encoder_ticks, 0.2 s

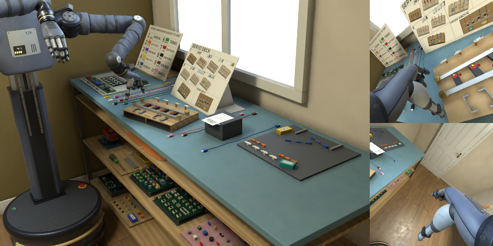R joints 113 8 -86 108 78 -96 99, 433 73 1169, 0 0 -100, 100 0 0, 96, tips 15 -12 123, 21 106 124, 4 106 125, -13 107 122, -28 104 102. L joints 53 81 -82 130 -124 108 -16, 294 430 889, 0 0 -100, 37 -93 0, 71, tips 15 12 123, 15 -105 124, 6 -43 74, -10 -40 66, -21 -39 59. Torso joints 727. Base. Camera 2050 -332 1544, -79 47 -40, 52 85 -5
3335,2136,1070,3280,2930,953,3179,96,15,-12,123,21,106,124,4,106,125,-13,107,122,-28,104,102,2650,2972,1112,3531,640,3272,1867,71,15,12,123,15,-105,124,6,-43,74,-10,-40,66,-21,-39,59,727,0,0,2048

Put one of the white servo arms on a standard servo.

3332,2137,1068,3276,2928,956,3174,96,15,-12,123,21,106,124,4,106,125,-13,107,122,-28,104,102,2651,2968,1112,3525,641,3274,1865,72,14,12,123,16,-105,123,6,-43,74,-10,-40,66,-21,-39,59,727,13,0,2049
